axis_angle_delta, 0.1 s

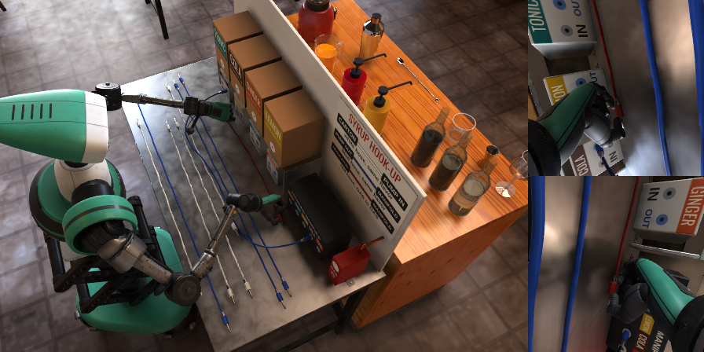R 613 -254 811, 39 -63 -67, 74 65 -18, 10, tips 17 30 106, 17 65 108, 6 44 74, -10 40 66, -22 39 59. L 616 309 810, 40 62 -68, -73 66 17, 9, tips 17 -29 106, 17 -64 108, 6 -43 74, -10 -40 66, -22 -39 60. Base. Camera 249 -897 2192, 23 51 -83, 91 -42 0

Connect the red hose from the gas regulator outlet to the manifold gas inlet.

right position: -1.2 0.0 0.1; rotation: 0.04 -0.21 -0.98 3.9; gripper: 1.0; thumb: 0.0 0.0 0.1; index: 0.0 0.0 0.0; middle: 0.0 0.0 0.0; ring: 0.0 0.1 0.0; little: 0.0 0.0 0.0
left position: -1.3 0.0 0.1; rotation: -0.07 -0.16 0.98 2.7; gripper: 1.0; thumb: 0.0 0.0 0.1; index: 0.0 0.0 0.0; middle: 0.0 0.0 0.0; ring: 0.0 0.0 -0.1; little: 0.0 0.0 0.0
base: 0.0 0.0 0.0
